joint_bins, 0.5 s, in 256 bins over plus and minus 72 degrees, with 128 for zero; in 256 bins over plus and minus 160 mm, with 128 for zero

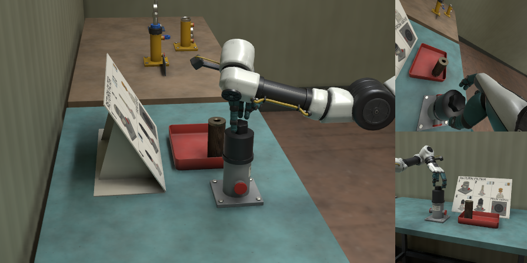R joints 61 -3 44 -39 -113 97, 595 -310 219, 0 0 -100, -31 -95 0, 76, tips 15 2 124, 24 92 126, 7 92 126, -10 40 66, -22 39 59. Torso joints 382. Base. Camera 665 947 783, 2 -90 -43, -100 -4 2

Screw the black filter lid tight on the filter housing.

132 136 140 129 128 100 203 128 128 128 128 128 128 128 128 128 128 128 128 128 128 128 128 128 128 128
